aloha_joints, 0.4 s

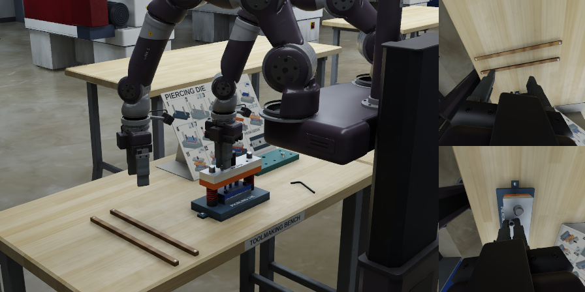R joints -42 43 30 85 -1 21 -56, 364 80 145, 1 0 -100, 99 16 1, 12. L joints 27 22 51 82 0 24 40, 389 359 184, 1 0 -100, 93 -37 1, 70. Torso joints 918. Base. Camera -702 1198 736, 66 -68 -33, -72 -69 0
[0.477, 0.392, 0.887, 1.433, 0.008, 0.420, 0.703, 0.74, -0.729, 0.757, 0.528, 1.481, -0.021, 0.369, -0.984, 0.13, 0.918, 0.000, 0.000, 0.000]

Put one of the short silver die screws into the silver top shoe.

[0.478, 0.392, 0.887, 1.433, 0.008, 0.421, 0.702, 0.74, -0.740, 0.755, 0.537, 1.480, -0.007, 0.369, -0.010, 0.00, 0.918, 0.000, 0.000, 0.000]
